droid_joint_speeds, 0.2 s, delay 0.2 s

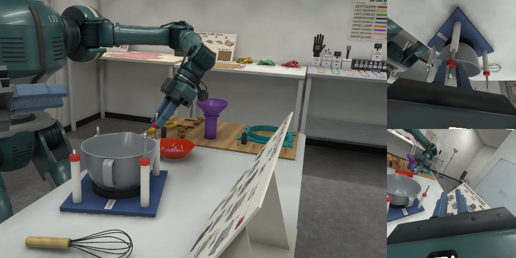R joints 69 57 -69 75 -12 61 -134, 568 -218 307, 24 97 -1, 69 -16 71, 20. L joints 92 48 -98 91 -53 74 -80, 450 149 167, -25 -54 -80, 91 -42 0, 22. Torso joints 344. Base. Camera 1096 -540 439, -58 76 -29, 79 62 4

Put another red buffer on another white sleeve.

[0.00, 0.00, 0.00, 0.00, 0.00, 0.00, 0.00, 0.82, -0.05, -0.01, -0.01, -0.02, -0.02, -0.04, -0.03, 1.00, 0.000, 0.000, 0.000, 0.00]
